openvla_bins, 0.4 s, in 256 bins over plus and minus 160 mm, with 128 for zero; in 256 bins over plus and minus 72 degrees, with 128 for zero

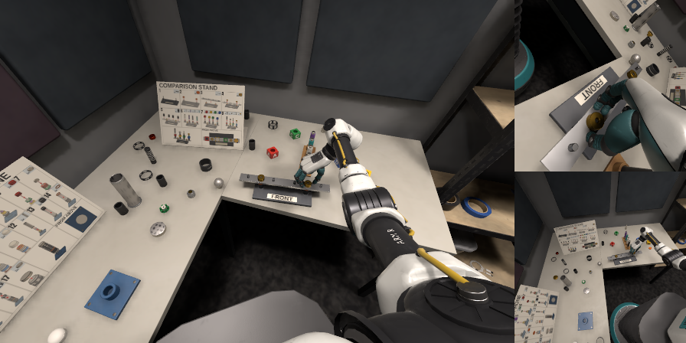R 199 42 835, 0 66 75, -99 12 -11, 36, tips 15 21 124, 24 72 125, 7 72 125, -10 40 66, -21 39 60. Base. Head -18 48. Camera 736, 0 -66 -75

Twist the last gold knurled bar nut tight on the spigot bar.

128 128 128 128 127 126 96 128 128 128 128 128 128 128 128 128 128 128 128 128 128 128 128 128 128 128 128
